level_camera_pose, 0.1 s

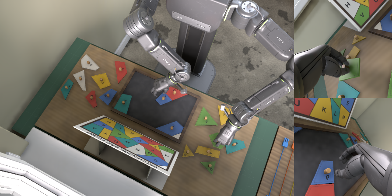R 48 1205 524, -1 100 1, -98 -1 -17, 26, tips 13 20 105, 20 59 106, 5 59 106, -8 33 55, -18 33 47. L 313 1197 287, 1 100 0, 58 -1 81, 6, tips 13 -31 105, 20 -48 105, 5 -52 107, -8 -32 52, -18 -34 45. Base. Camera 1280, -1 92 38, 100 1 0
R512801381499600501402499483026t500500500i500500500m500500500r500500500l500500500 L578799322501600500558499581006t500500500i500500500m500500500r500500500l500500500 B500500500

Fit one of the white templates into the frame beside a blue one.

R496801389500600500402500481027 L572799333500600500590500544000t500492498i499502499m500505498
